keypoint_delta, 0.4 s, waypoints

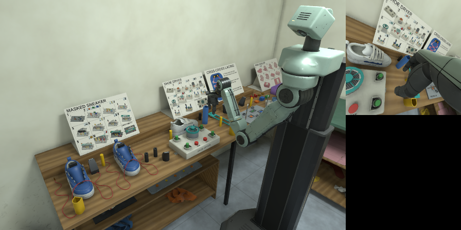R 259 725 1434, 0 100 -1, -17 1 99, 39, tips 19 16 149, 20 96 150, 8 52 90, -13 48 79. Base. Camera 952, -1 47 88, 100 1 0

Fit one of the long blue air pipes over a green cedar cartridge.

R491499641472501498527501504t500500500i500500500m500500500r500500500 B500500500
